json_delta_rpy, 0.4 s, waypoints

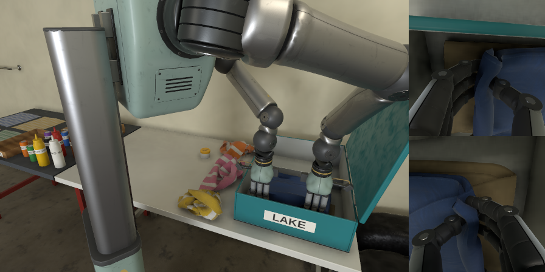R 519 -181 67, 6 3 -100, -81 -58 -7, 6, tips 0 -21 143, 23 -6 144, 0 3 147, -23 -2 145. L 409 -35 67, 6 3 -100, 82 57 7, 8, tips 0 22 144, 23 1 146, 0 -4 147, -23 -1 146. Base. Camera -155 -583 648, 46 79 -41, 86 -51 -1

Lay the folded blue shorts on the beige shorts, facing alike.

{"right": {"position": {"x": -9.3, "y": -7.1, "z": -11.4}, "rotation": {"roll": -1.0, "pitch": 1.7, "yaw": -0.1}, "grip": 0.00, "thumb": {"thumb_x": 0.0, "thumb_y": 17.8, "thumb_z": -7.8}, "index": {"index_x": 0.0, "index_y": -6.5, "index_z": -3.4}, "middle": {"middle_x": 0.0, "middle_y": -14.6, "middle_z": -7.4}, "ring": {"ring_x": 0.0, "ring_y": -8.4, "ring_z": -4.5}}, "left": {"position": {"x": -8.9, "y": -6.1, "z": -10.0}, "rotation": {"roll": -1.2, "pitch": 1.8, "yaw": 0.0}, "grip": 0.00, "thumb": {"thumb_x": 0.0, "thumb_y": -21.0, "thumb_z": -8.4}, "index": {"index_x": 0.0, "index_y": 9.3, "index_z": -5.2}, "middle": {"middle_x": 0.0, "middle_y": 14.5, "middle_z": -7.4}, "ring": {"ring_x": 0.0, "ring_y": 8.8, "ring_z": -4.8}}, "base": {"forward": 0.0, "left": -0.1, "turn_left": 0.0}}
